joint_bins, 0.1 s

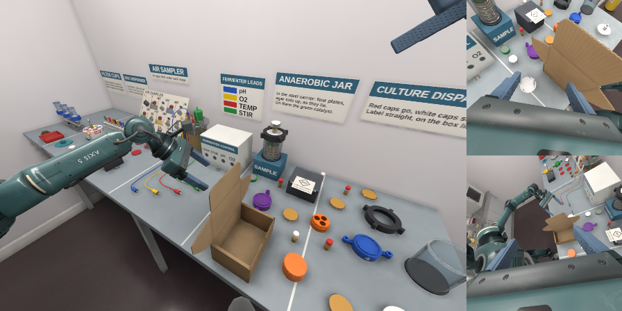R joints 113 60 -58 93 -45 92 5, 380 -205 580, 18 77 -62, 83 -45 -32, 110. L joints 68 46 -63 96 -79 67 -44, 514 105 229, 12 -67 -73, -99 -9 -8, 90. Torso joints 481. Base. Head 2 34. Camera 118 3 567, 83 3 -56, 4 -100 0

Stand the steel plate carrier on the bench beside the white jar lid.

128 128 128 128 128 128 128 255 124 119 126 111 129 127 116 209 128 128 128 128 128 128
